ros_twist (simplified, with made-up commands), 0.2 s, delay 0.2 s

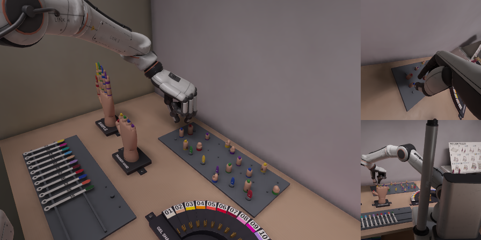R 674 448 91, 5 -4 -100, 81 -58 6, 3, tips 21 49 176, 22 84 178, 9 62 106, -14 57 94, -30 55 85. Base. Camera 372 -213 548, 34 77 -54, 92 -40 2

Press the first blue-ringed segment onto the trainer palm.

twist: {linear: {x: 0.004, y: 0.000, z: -0.021}, angular: {x: 0.00, y: 0.00, z: 0.00}}
gripper: {position: 0.004}
thumb: {thumb_x: 0.000, thumb_y: 0.000, thumb_z: 0.000}
index: {index_x: 0.000, index_y: 0.000, index_z: 0.000}
middle: {middle_x: 0.000, middle_y: 0.000, middle_z: 0.000}
ring: {ring_x: 0.000, ring_y: 0.000, ring_z: 0.000}
little: {little_x: 0.000, little_y: 0.000, little_z: 0.000}
cmd_vel: {linear: {x: 0.000, y: 0.000}, angular: {z: 0.00}}
